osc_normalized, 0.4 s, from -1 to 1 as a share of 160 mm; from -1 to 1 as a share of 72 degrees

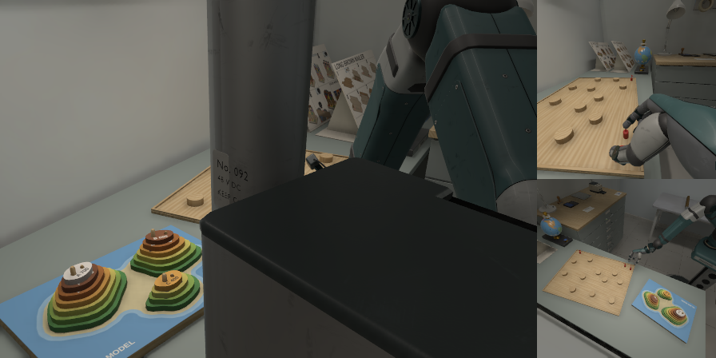R 467 548 88, -10 66 -74, 99 16 2, 23, tips 16 20 124, 15 73 125, 6 43 74. Base. Camera -224 -1 541, 64 65 -40, 72 -70 3

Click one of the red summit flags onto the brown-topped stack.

[-0.023, 0.067, -0.272, -0.018, -0.001, 0.024, 0.59, 0.001, 0.015, -0.003, 0.001, -0.018, -0.003, 0.000, 0.000, 0.000, 0.000, 0.000, 0.000]
